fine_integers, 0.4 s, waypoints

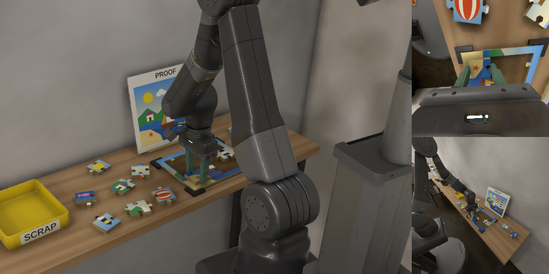R 449 -41 30, 0 -1 -100, 99 15 0, 47. Base. Camera -574 586 822, 73 -47 -49, -51 -86 5
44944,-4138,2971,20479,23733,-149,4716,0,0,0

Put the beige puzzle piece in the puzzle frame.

44944,-4138,2371,20478,23736,-157,4130,8,0,2
